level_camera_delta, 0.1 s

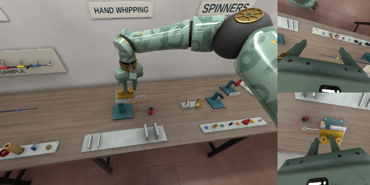R -41 345 367, 0 100 0, -89 0 -46, 34. L -465 242 134, 0 100 0, -99 0 -14, 110. Base. Head -8 45. Camera 525, 0 71 71, 100 0 0

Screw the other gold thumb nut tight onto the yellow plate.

R501501500500499500500 L500500500 B500500500
